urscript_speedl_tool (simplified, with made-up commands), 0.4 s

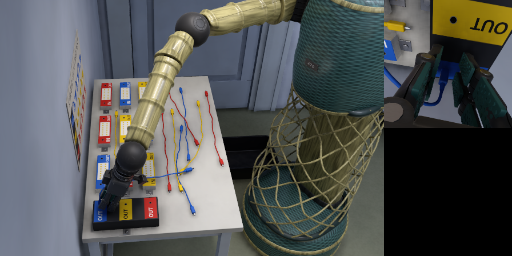R -215 1147 886, -36 93 1, -3 0 -100, 26. Camera 1219, 3 68 74, 100 -4 0

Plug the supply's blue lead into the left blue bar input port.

speedl(in_tool([0.090, -0.011, -0.130, -0.03, 0.21, -0.07]), a=5)
rq_move(196)
